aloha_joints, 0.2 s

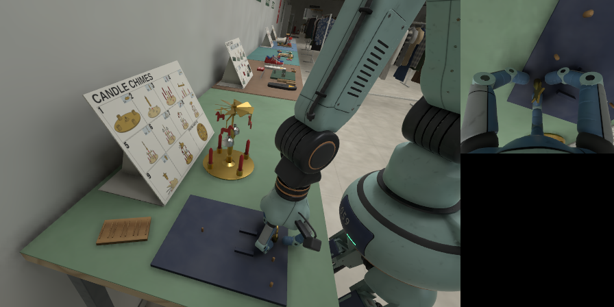R joints -16 21 136 -8 16 39, 305 95 7, 0 0 -100, 97 -25 0, 29, tips 0 -22 132, 20 11 132, -20 12 132. Torso joints 282. Base. Camera 440 390 423, -5 -84 -55, -100 1 8
[-0.284, 0.365, 2.372, -0.142, 0.280, 0.674, 0.21, 0.000, -0.022, 0.132, 0.020, 0.011, 0.132, -0.020, 0.012, 0.132, 0.282, 0.000, 0.000, 0.000]

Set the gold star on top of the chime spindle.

[-0.284, 0.365, 2.372, -0.143, 0.279, 0.675, 0.14, 0.000, -0.016, 0.132, 0.016, 0.009, 0.132, -0.016, 0.010, 0.132, 0.282, 0.000, 0.000, 0.000]
